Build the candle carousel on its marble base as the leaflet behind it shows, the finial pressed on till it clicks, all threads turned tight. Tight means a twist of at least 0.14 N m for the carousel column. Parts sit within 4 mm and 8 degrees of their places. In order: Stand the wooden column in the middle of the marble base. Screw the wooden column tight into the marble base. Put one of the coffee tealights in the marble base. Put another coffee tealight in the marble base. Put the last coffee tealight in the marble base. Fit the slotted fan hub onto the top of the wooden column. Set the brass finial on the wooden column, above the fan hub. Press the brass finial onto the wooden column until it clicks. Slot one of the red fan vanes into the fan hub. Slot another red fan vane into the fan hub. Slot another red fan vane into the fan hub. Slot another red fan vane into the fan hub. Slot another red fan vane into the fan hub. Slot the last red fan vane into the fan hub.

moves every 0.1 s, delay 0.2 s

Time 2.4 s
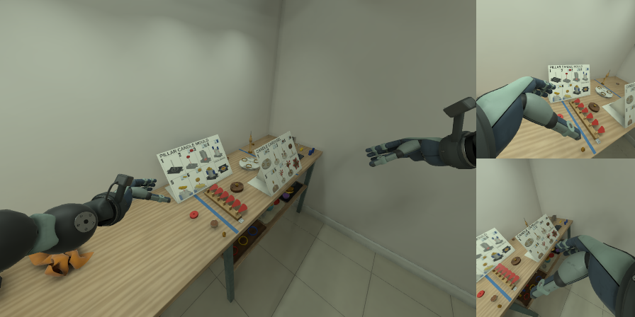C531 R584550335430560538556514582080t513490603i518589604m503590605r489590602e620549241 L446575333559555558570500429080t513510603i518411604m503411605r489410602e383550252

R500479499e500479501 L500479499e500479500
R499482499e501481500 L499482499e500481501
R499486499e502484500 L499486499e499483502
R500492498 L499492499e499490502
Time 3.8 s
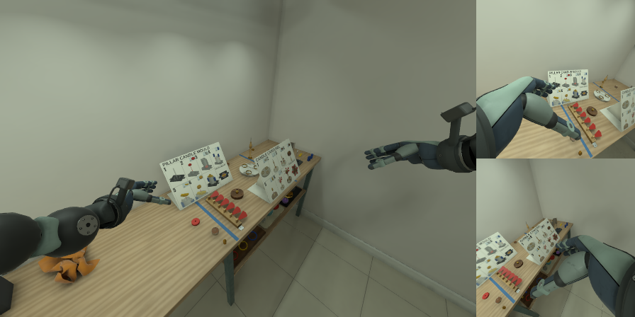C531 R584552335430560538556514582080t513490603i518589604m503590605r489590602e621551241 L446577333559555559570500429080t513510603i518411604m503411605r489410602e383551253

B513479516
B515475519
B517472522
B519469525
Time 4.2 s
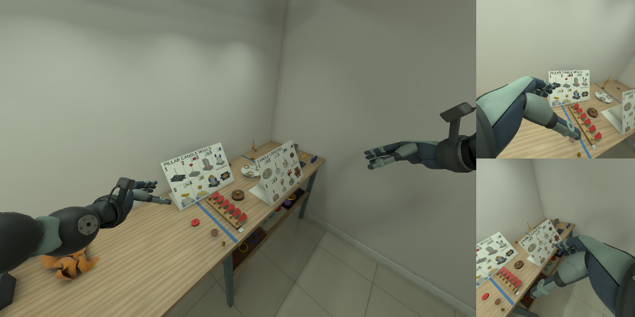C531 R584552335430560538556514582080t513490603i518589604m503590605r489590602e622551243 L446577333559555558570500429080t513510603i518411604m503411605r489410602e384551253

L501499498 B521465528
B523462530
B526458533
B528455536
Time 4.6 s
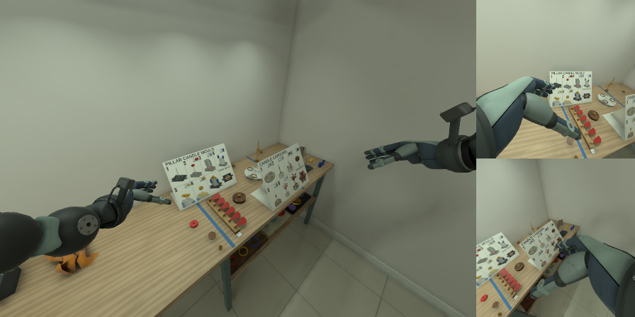C531 R584552335430560538556514582080t513490603i518589604m503590605r489590602e623551243 L446577333559555558570500429080t513510603i518411604m503411605r489410602e385551253

B529453538
B531450540
B534447542
B535445544
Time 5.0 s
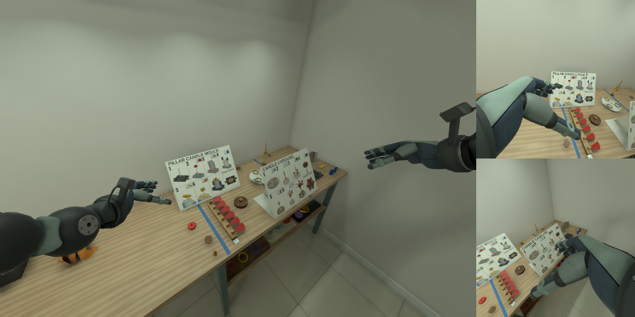C531 R584552335430560538556514582080t513490603i518589604m503590605r489590602e623551244 L446577333559555558570500429080t513510603i518411604m503411605r489410602e385551252

R501500500 B536443546
B537442547
B539439549
B540438550
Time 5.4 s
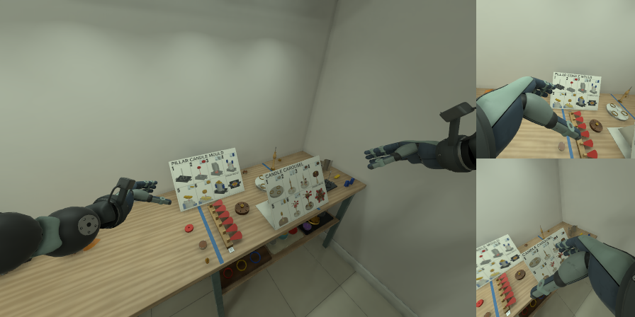C531 R584552335430560538556514582080t513490603i518589604m503590605r489590602e620551241 L446577333559555558570500429080t513510603i518411604m503411605r489410602e382551253

B541437551
B542435552
B542435552
B542434553
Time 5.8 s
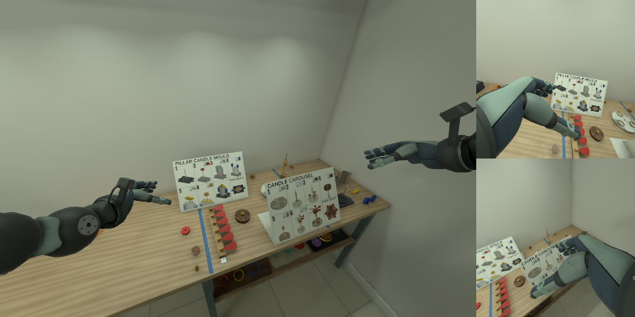C531 R584552335430560538556514582080t513490603i518589604m503590605r489590602e620551241 L446577333559555559570500429080t513510603i518411604m503411605r489410602e382551253

B543434554
B543434554
B543433554
B542434553
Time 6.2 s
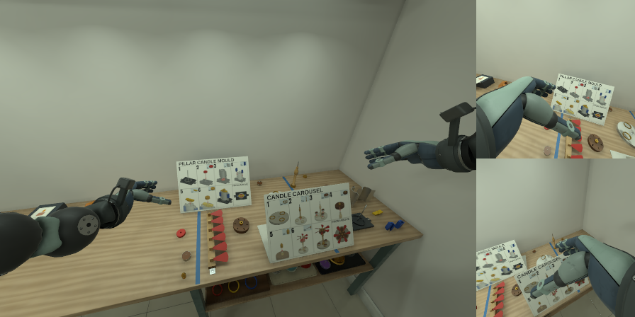C531 R584552335430560538556514582080t513490603i518589604m503590605r489590602e620551241 L446577333559555558570500429080t513510603i518411604m503411605r489410602e382551253

B542435552
B542436552
B541436552
B540437551
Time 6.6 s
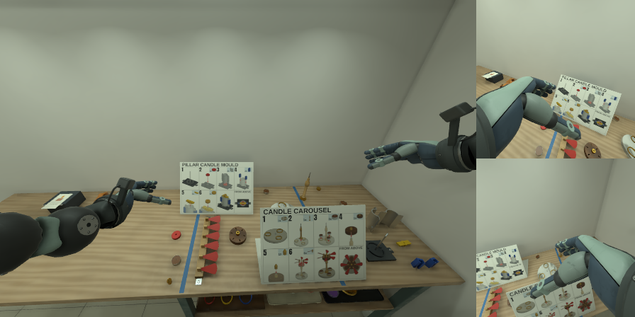C531 R584552335430560537556514582080t513490603i518589604m503590605r489590602e620551241 L446577333559555558570500429080t513510603i518411604m503411605r489410602e382551253

B539439549
B538441547
B536442546
B535444545
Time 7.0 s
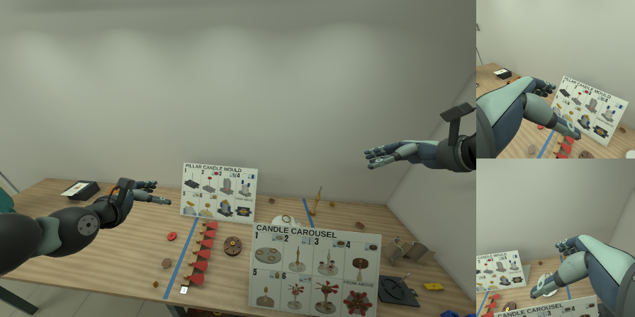C531 R584552335430560538556514582080t513490603i518589604m503590605r489590602e622551244 L446577333559555558570500429080t513510603i518411604m503411605r489410602e384551252

B533447542
B532449541
B530452539
B528455536
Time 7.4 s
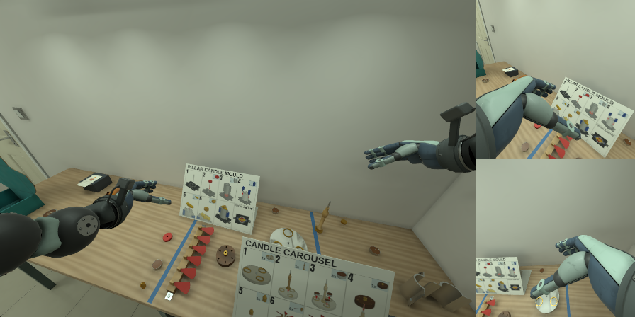C531 R584552335430560538556514582080t513490603i518589604m503590605r489590602e620551241 L446577333559555559570500429080t513510603i518411604m503411605r489410602e382551253

B527458534
B525461531
B522464529
B519467526
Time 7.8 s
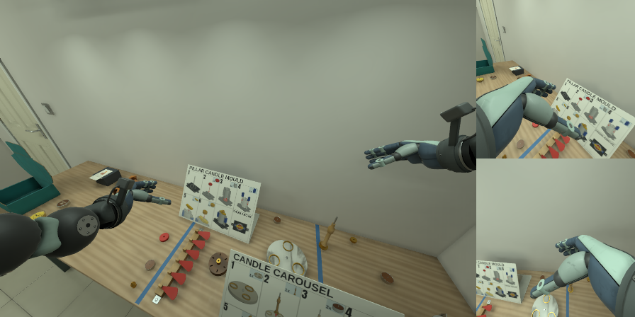C531 R584552335430560538556514582080t513490603i518589604m503590605r489590602e622551243 L446577333559555559570500429080t513510603i518411604m503411605r489410602e383551252

B517471523
B516475520
B513479517
B511482514
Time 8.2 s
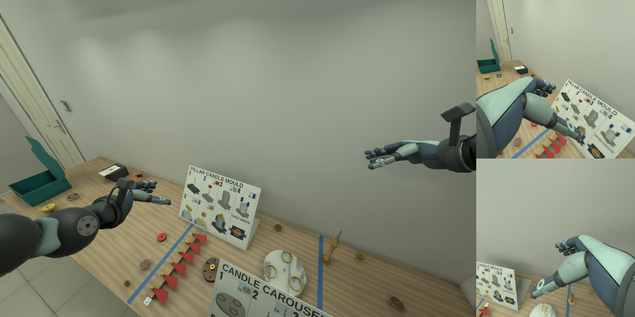C531 R584552335430560537556514582080t513490603i518589604m503590605r489590602e620551240 L446577332559555558570500429080t513510603i518411604m503411605r489410602e382551252

B508486511
B506490508
B503494504
hold
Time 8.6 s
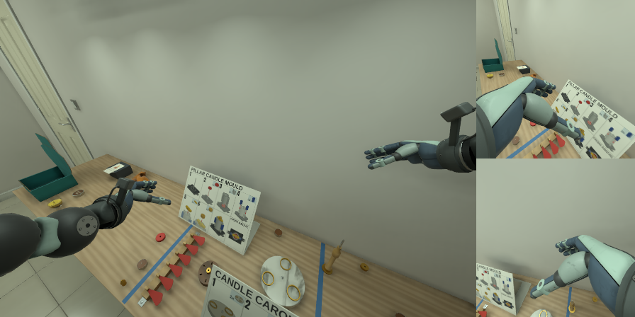C531 R584552335430560537556514582080t513490603i518589604m503590605r489590602e620551240 L446577332559555558570500429080t513510603i518411604m503411605r489410602e382551252

hold
hold
hold
hold
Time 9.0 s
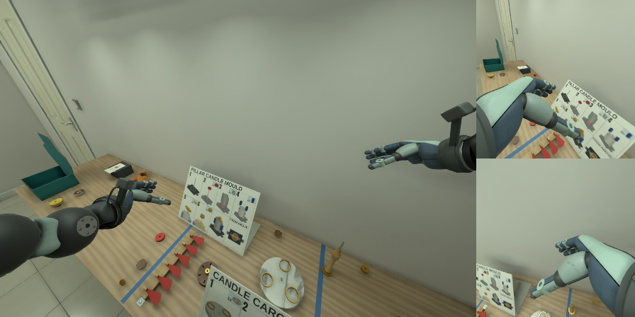C531 R584552334430560538556514582080t513490603i518589604m503590605r489590602e620551240 L446577332559555559570500429080t513510603i518411604m503411605r489410602e382551252

hold
hold
hold
hold
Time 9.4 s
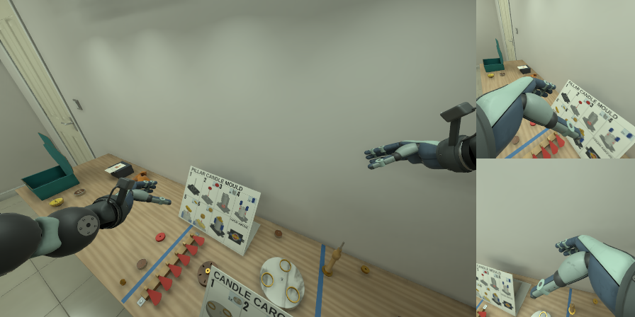C531 R584552335430560538556514582080t513490603i518589604m503590605r489590602e620551241 L446577333559555558570500429080t513510603i518411604m503411605r489410602e382551252

hold
Rr500497501
Ri501500500m501500500r500480499
Ri502500500r501451484
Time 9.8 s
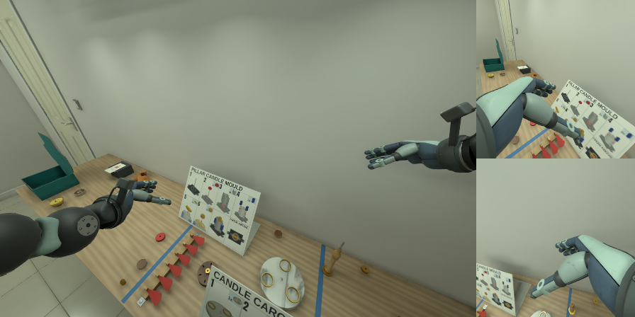C531 R584552335430560538556514582080t513490603i518589604m503590605r489590602e620551241 L446577333559555558570500429080t513510603i518411604m503411605r489410602e382551253

Rm502500500r502449462
Rr502466457
hold
hold
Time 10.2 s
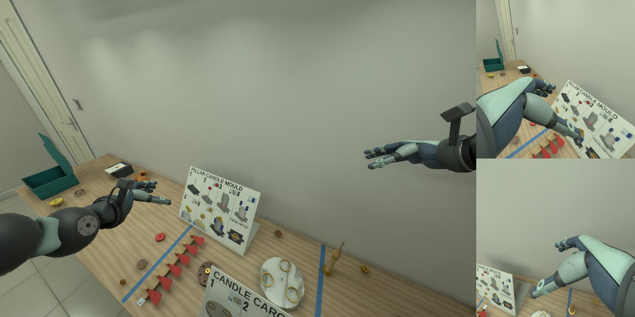C531 R584552335430560538556514582080t513490603i520589604m505590605r491535570e620551241 L446577333559555558570500429080t513510603i518411604m503411605r489410602e382551253

Rr500500495
R500504498t500502501i500495501m500498500r500500497
R502516496500502499500t500506501i500491501m500494500
R505531494499504497500t500509501i500489501m500491500
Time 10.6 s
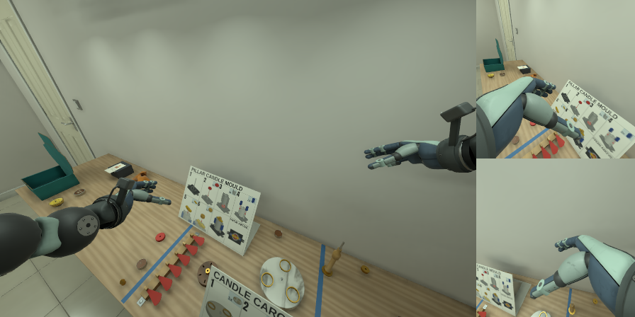C531 R584552335430560538556514582080t513489603i520589604m505590605r491533557e620551241 L446577333559555558570500429080t513510603i518411604m503411605r489410602e382551253

R507545491499506495500t500510501i500489500m500489500
R508555490498508494500t500511500i500490500m500489500
R509561489498510493500t500510500i500496500m500490500
R509563489497511493500t500504500i500497500m500495500
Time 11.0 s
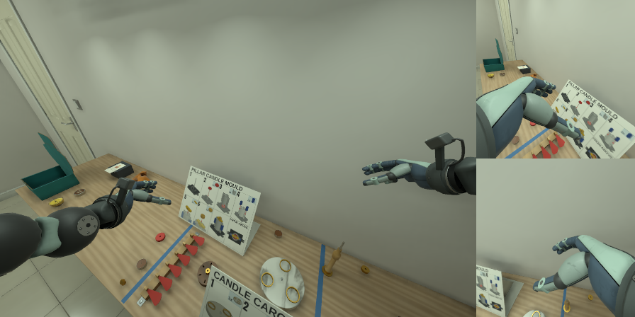C531 R586570332437565542563511577062t513501605i520574605m505577605r491533556e625560236 L446577333559555558570500429080t513510603i518411604m503411605r489410602e382551253

R508564488497511492500t500504500m500496500
R508563488496511492500t500506500i500496500r500501499
R508563489496511492500t500499500i501500500m500499500
R508564489495511492500t499500500
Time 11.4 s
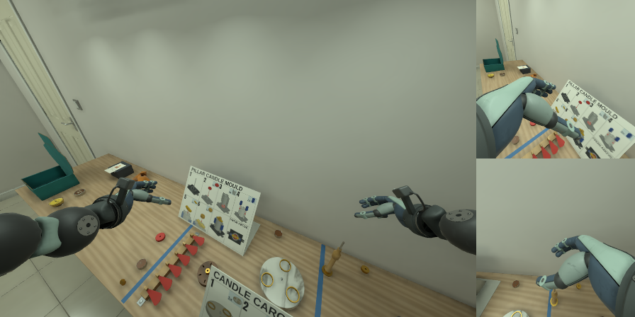C531 R590593328449572547574507567052t513507605i520571605m505572605r491533556e627568233 L446577333559555558570500429080t513510603i518411604m503411605r489410602e382551253

R508565489495511493500t500499500i500501500
R508562490496511493500
R508557490496510494500
R506548492496508495500
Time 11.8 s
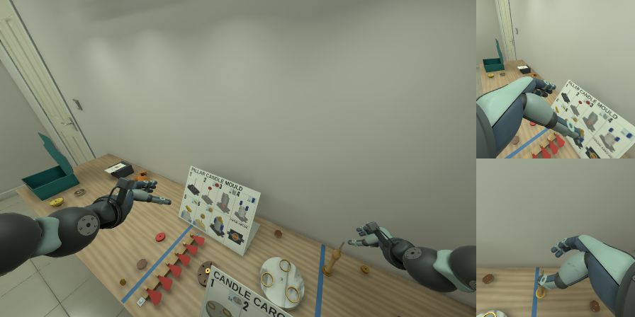C531 R595624324467581549585503553050t513508605i520571605m505571605r491534555e627574236 L446577333559555558570500429080t513510603i518411604m503411605r489410602e382551253

R504536494497506496500
R503525495498504497500
R502513497
R501506498500501500500e501504503
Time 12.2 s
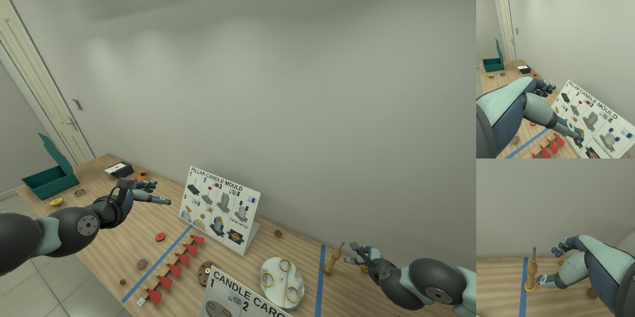C531 R597640321476585548589500545050t513508605i520571605m505571605r491534555e626573242 L446577333559555558570500429080t513510603i518411604m503411605r489410602e382551252

R500502498
hold
hold
hold
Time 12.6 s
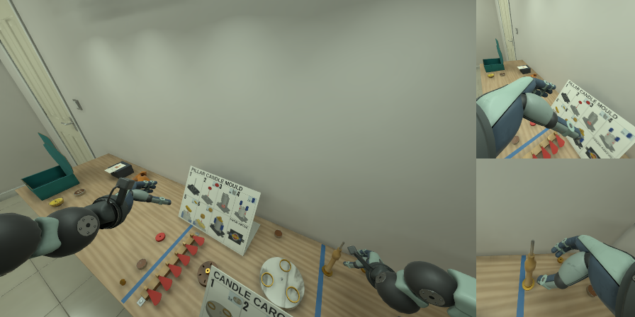C531 R597642321477585548590500544050t513508605i520571605m505571605r491534555e626574242 L446577333559555558570500429080t513510603i518411604m503411605r489410602e382551253

hold
R500498499
hold
hold
R499499499
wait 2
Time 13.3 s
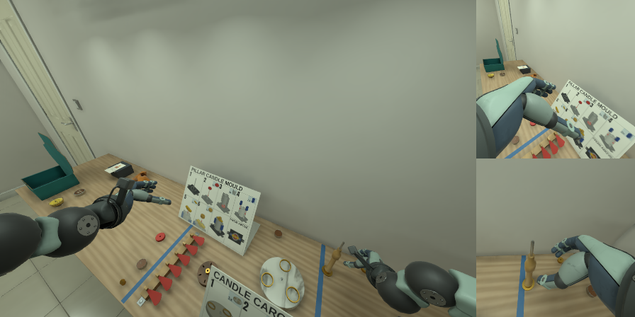C531 R597642321477585548590500544050t513508605i520571605m505571605r491534555e626574242 L446577333559555558570500429080t513510603i518411604m503411605r489410602e382551253

R498506503t500502500i500498500m500497500
R495514508500501500500t500505500i500495500m500495500
R494520513m500495500
R493522515t500504500i500495500m500495500
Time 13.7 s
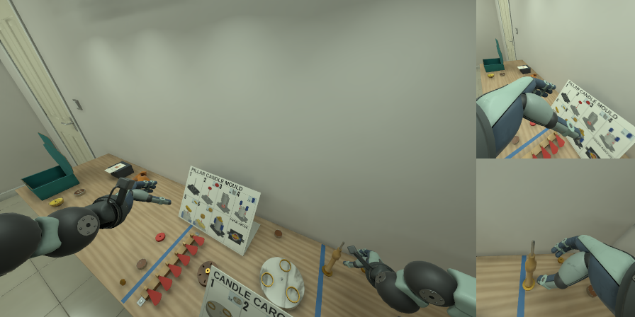C531 R597644322477585548590500544048t513509605i520570605m505570605r491534555e625573246 L446577333559555559570500429080t513510603i518411604m503411605r489410602e382551253

R494520515t500504500i500495500m500495500
R495516513t500504500i500495500m500495500
R496511509t500504500i500495500m500495500
R497507505t500504500i500494500m500495500
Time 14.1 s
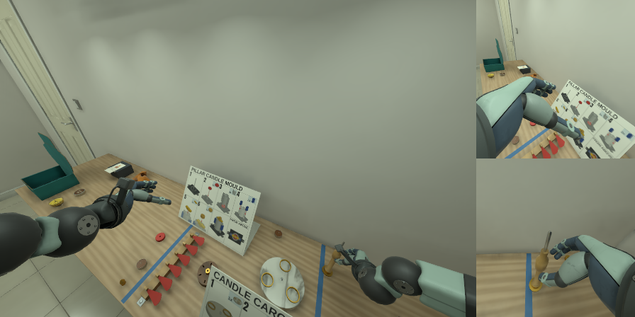C531 R595651327477585548590500543038t513513605i520564606m505564605r491534555e623573254 L446577333559555558570500429080t513510603i518411604m503411605r489410602e382551252

R499503503t500505500i500494500m500495500
Rt500505500i500494500m500495500
Rt500505500i500494500m500495500
Rt500505500i500494500m500495500
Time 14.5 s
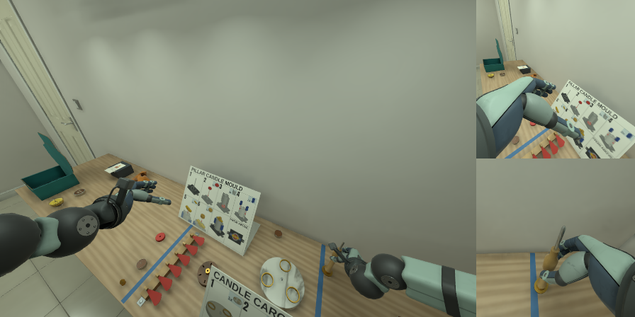C531 R594655330477585548590500543027t513518605i520558606m505558605r491534555e621574259 L446577332559555558570500429080t513510603i518411604m503411605r489410602e382551252

Rt500505499i500497499m500498499
Rt501516495i499493497m500494497r500500499
Rt502526490i498488495m499489494r500500498
Rt503528489i498486495m499487494
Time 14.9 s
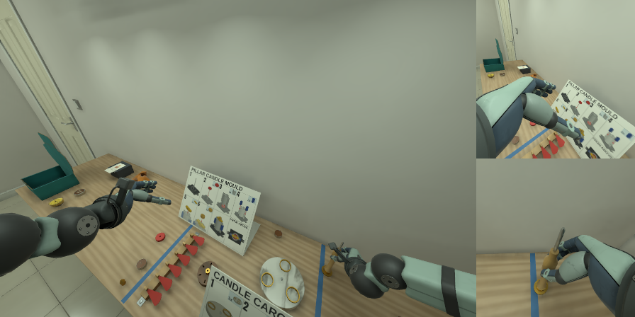C531 R594655330477585548590500543021t513520605i520554606m505555606r491534555e621574259 L446577332559555558570500429080t513510603i518411604m503411605r489410602e382551252

R499498499t503528489i498485495m499486494r500500498
R498492498500497500500r500500498
R496484498499493500500r500500498
R489479497498485501500r500500498
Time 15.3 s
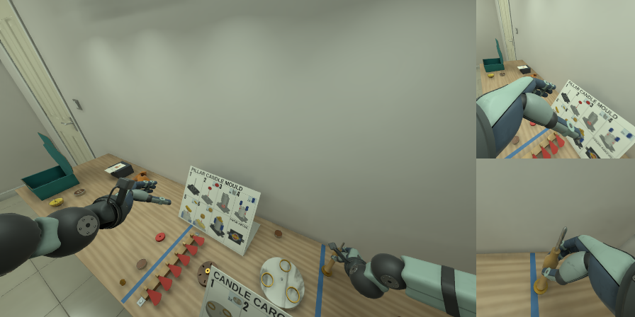C531 R593654330477585547590500544018t513523604i521553605m504554605r491534552e621573258 L446577332559555558570500429080t513510603i518411604m503411605r489410602e382551252

R480476497498478501500
R470475495498471501500r500500498
R462475495497467501500
R457478495498465500500
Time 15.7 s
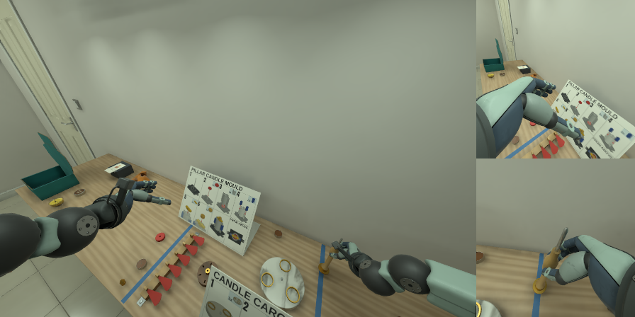C531 R585645329463586536573503568018t513523604i521553605m504554605r491534550e625573248 L446577332559555558570500429080t513510603i518411604m503411605r489410602e382551252

R453481495499464500500r500501498e500499500
R451487494501465501500
R451492493502466501500
R453498493503468501500
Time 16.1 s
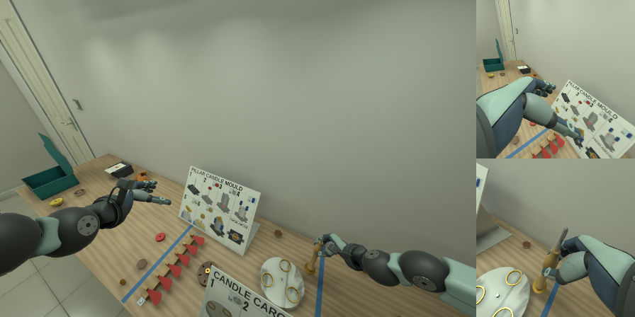C531 R566638326450586512531504595018t513523604i521553605m504554605r491535548e625572247 L446577333559555558570500429080t513510603i518411604m503411605r489410602e382551252

R458503493503472502500i496485494r500501499
R466507494501478502500
R475506495501485501500
R485504497501491500500
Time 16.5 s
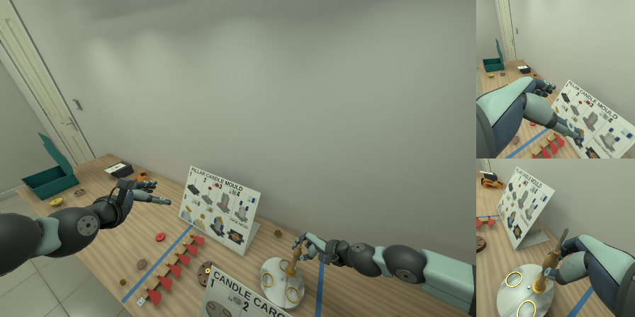C531 R548639323447585494491501600018t513523604i519554605m504554605r491536547e622570255 L446577332559555558570500429080t513510603i518411604m503411605r489410602e382551252

R493502497500496500500
R498500498
R500499498500500501500
R500499499
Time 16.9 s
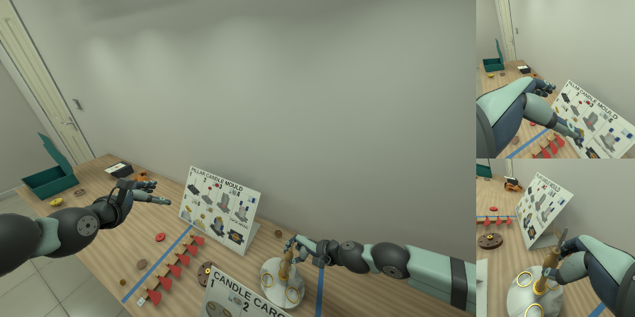C531 R544640322448585490483501598018t513523604i519554605m504554605r491536547e620570258 L446577332559555558570500429080t513510603i518411604m503411605r489410602e382551252

R500499499500500500500
R500500499
R498505497502500499500
R497510496503500498500
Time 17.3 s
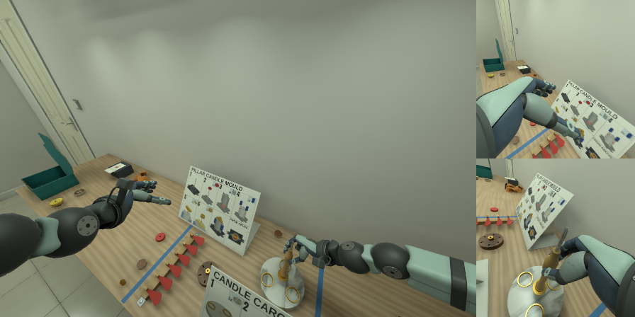C531 R544640322447584490483501598018t513523604i519554605m504554605r491536547e620570258 L446577332559555558570500429080t513510603i518411604m503411605r489410602e382551252

R497510496503500498500
R498506497
R499503497501500499500
R500501499
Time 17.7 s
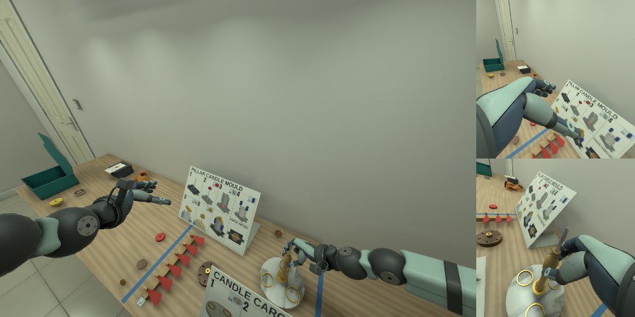C531 R543644322449586493483498598018t513523604i519554605m504554605r491536547e620571259 L446577332559555558570500429080t513510603i518411604m503411605r489410602e382551252

R500500499
R500500499
hold
hold
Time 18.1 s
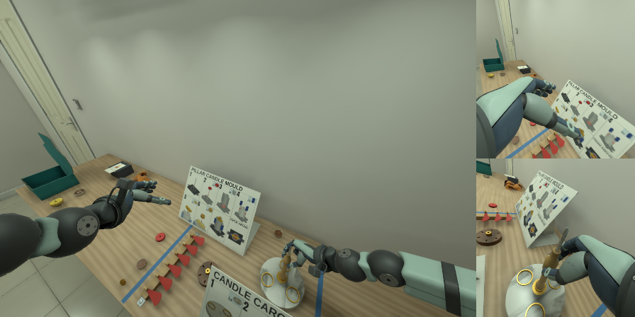C531 R543645321450586493483498598018t513523604i519554605m504554605r491536547e620572259 L446577332559555558570500429080t513510603i518411604m503411605r489410602e382551252

Rt502527489m501488495
hold
hold
R501500499
R502501499
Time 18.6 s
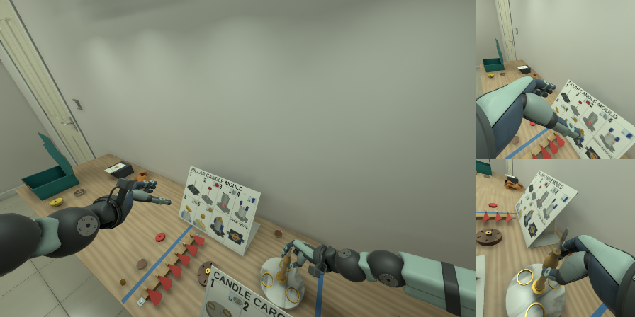C531 R543645321450586493483498598018t512523604i519554605m505554605r491536547e620572259 L446577332559555558570500429080t513510603i518411604m503411605r489410602e382551252

R502502499
R500503499
R500504499
R500505499
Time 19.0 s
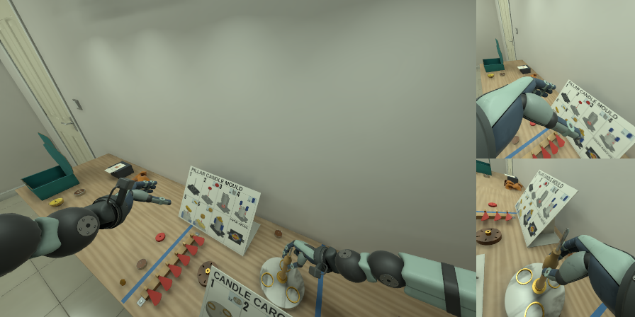C531 R543646321450586493483498598018t512523604i519554605m505554605r491536547e620572260 L446577332559555558570500429080t513510603i518411604m503411605r489410602e382551252

R500505499
R500505499
hold
hold
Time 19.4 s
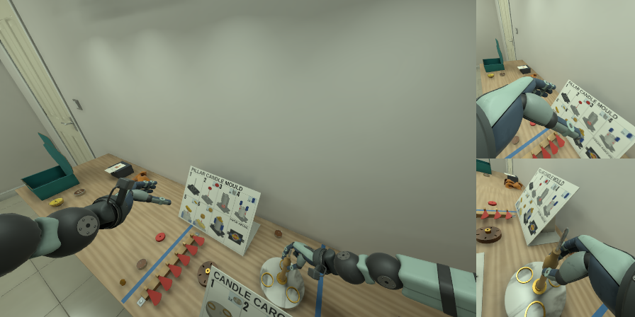C531 R543648321450586493483498598018t512523604i519554605m505554605r491536547e620573260 L446577332559555558570500429080t513510603i518411604m503411605r489410602e382551252

hold
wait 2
R500499498500509500500
R500500497500520500500
R500500496500529500500
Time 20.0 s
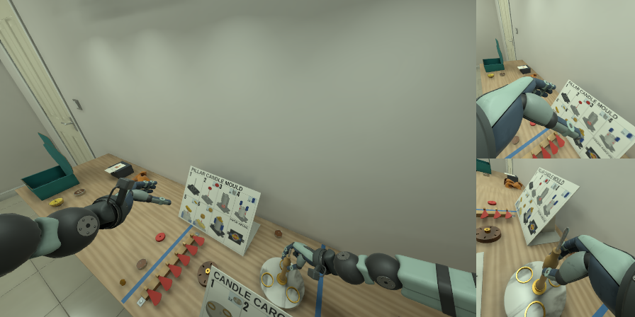C531 R543649321450586495487498599018t512523604i519554605m505554605r491536547e620573260 L446577332559555558570500429080t513510603i518411604m503411605r489410602e382551252

R499500496500534500500e490501518
R499500496500530500500e484495525
R499499497501522500500e481491527
R499499498501513500500
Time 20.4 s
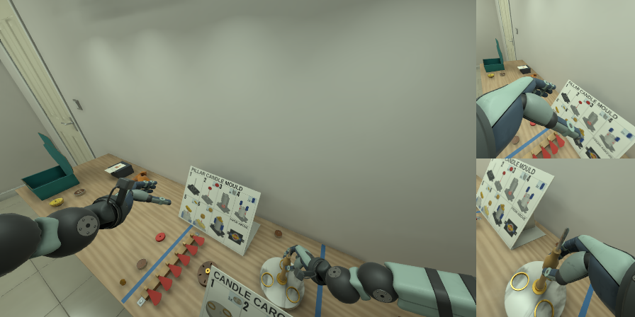C531 R544648321452586516530498595018t512523604i519554605m505555605r491536547e617573266 L446577332559555558570500429080t513510603i518411604m503411605r489410602e382551252

R499499498501506500500
hold
hold
R500499499500500500500
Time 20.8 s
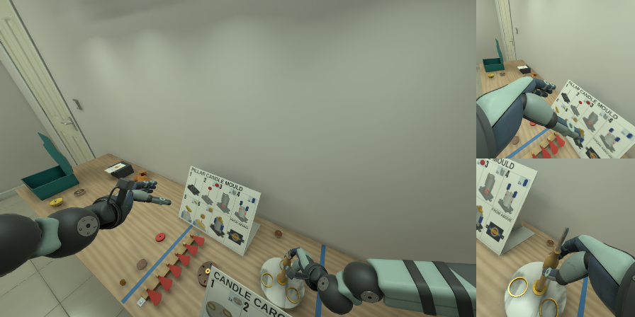C531 R544649321455586523541497591018t512523604i519554605m505555605r491536547e613571271 L446577332559555558570500429080t513510603i518411604m503411605r489410602e382551252

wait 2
Rt502520493i499488496m500489496
Rt501507499i500496499m500496499
Rt500499500i500501500m500501500
hold
R499500499i499501500m500501500
Rt500499500
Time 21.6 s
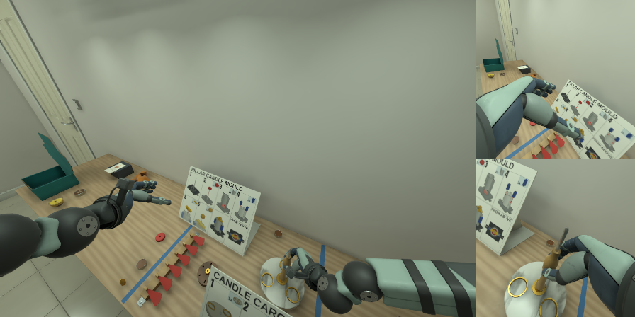C531 R543649321455586523541497591022t512521604i519555606m505556606r491536547e612571272 L446577332559555558570500429080t513510603i518411604m503411605r489410602e382551252

Rt500497500i500503500m500503500
Rt501494500i500507500m500507500r500499502
Rt501493500i501509500m500509499r500499504
Rt501495500m500506499r500499504
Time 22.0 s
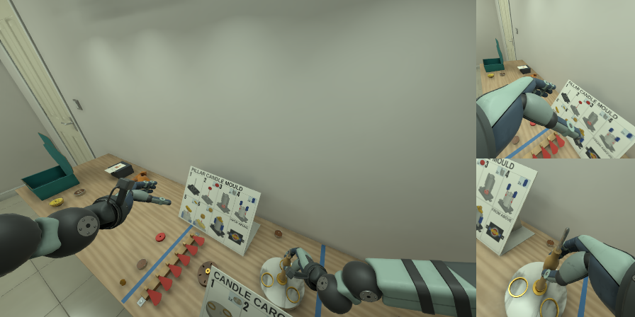C531 R543649321455586523541497591024t511520604i519557606m505557606r491536547e612571272 L446577332559555558570500429080t513510603i518411604m503411605r489410602e382551252

Ri501503499r500499505
Rr500499504
R501500499499499500500m500499500r500499504
R502500499498491502500
